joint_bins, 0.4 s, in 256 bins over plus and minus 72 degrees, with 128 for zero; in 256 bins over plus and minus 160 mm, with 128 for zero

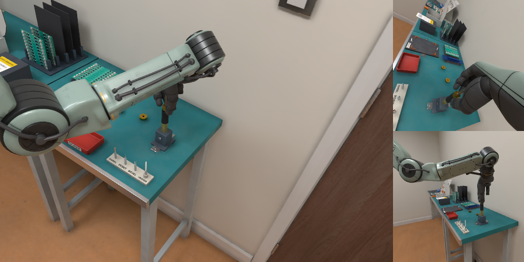R joints 41 34 69 36 -96 -74, 615 -299 152, -1 0 -100, 76 64 0, 23, tips 20 35 148, 31 77 149, 8 77 149, -14 48 78. Torso joints 717. Camera -31 -483 702, 72 10 -69, 25 -96 13

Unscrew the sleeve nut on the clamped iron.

124 110 158 107 149 186 53 128 128 128 128 128 128 128 128 128 128 128 129 128
